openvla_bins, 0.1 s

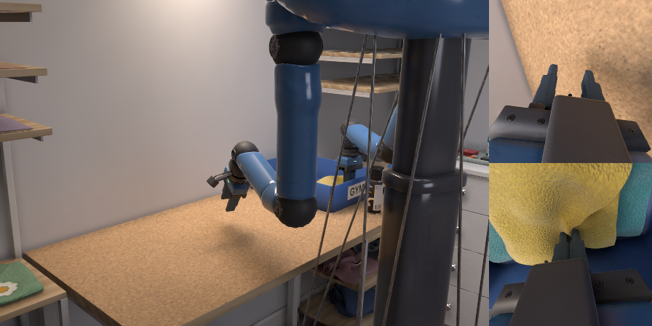R 392 95 1891, 0 98 19, 77 -12 63, 5. L -51 123 1599, -24 67 70, 32 74 -59, 39. Base. Camera 615, 1 -97 -26

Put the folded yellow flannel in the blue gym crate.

128 127 128 127 128 128 15 128 128 128 128 128 128 104 128 128 128
